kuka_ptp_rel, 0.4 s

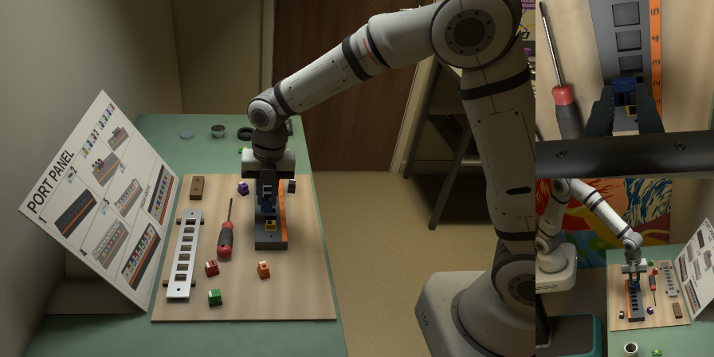R joints 34 25 106 0 49 58, 477 -285 90, 0 0 -100, -100 4 0, 20. Torso joints 461. Base. Camera 529 409 674, -6 -80 -60, -100 5 3

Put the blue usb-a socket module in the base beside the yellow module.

PTP_REL {A1 -0.34, A2 -0.22, A3 2.83, A4 -0.14, A5 -2.37, A6 -0.37}
GRIP(0.3)
